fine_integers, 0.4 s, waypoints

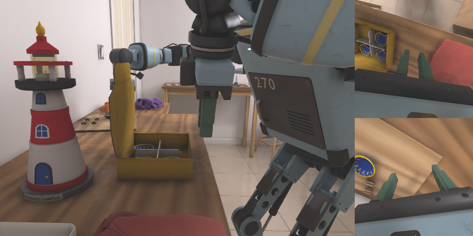R 537 -401 84, 0 1 -100, -50 86 0, 76. L 475 242 178, -8 -25 -96, 32 91 -26, 20. Base. Camera 651 587 287, -33 -91 -25, -94 34 1
53667,-40133,8432,-8187,30314,84,7560,47537,24177,17789,-5174,-30330,4071,1988,0,0,0

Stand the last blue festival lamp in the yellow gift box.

58099,-51429,8137,-14589,27798,78,7560,47549,24183,17814,-5179,-30328,4074,1988,-6,2,0
